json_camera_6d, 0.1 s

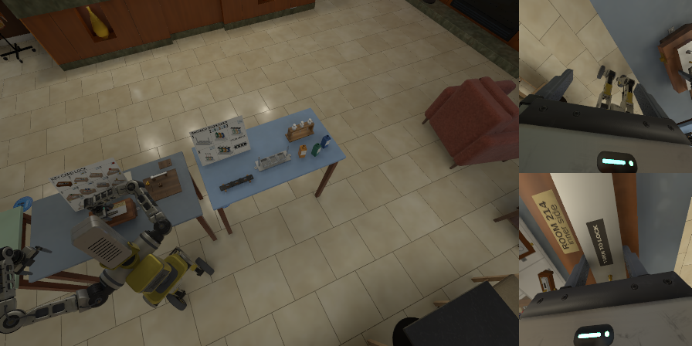R -1021 285 1607, 0 49 87, 39 81 -45, 58. L -1158 469 1244, 0 49 87, 44 -79 43, 110. Base. Camera 1642, -1 -48 -87
{"right": {"position": [-1.021, 0.285, 1.607], "rotation": [0.922, -0.337, 0.189, 0.386, 0.807, -0.447], "gripper": 0.058}, "left": {"position": [-1.158, 0.469, 1.244], "rotation": [-0.898, -0.383, 0.216, 0.440, -0.786, 0.435], "gripper": 0.110}, "base": [0.000, 0.000, 0.000]}

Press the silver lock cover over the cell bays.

{"right": {"position": [-1.021, 0.284, 1.604], "rotation": [0.922, -0.338, 0.186, 0.386, 0.806, -0.448], "gripper": 0.048}, "left": {"position": [-1.158, 0.469, 1.243], "rotation": [-0.898, -0.384, 0.215, 0.440, -0.786, 0.435], "gripper": 0.110}, "base": [0.000, 0.000, 0.000]}
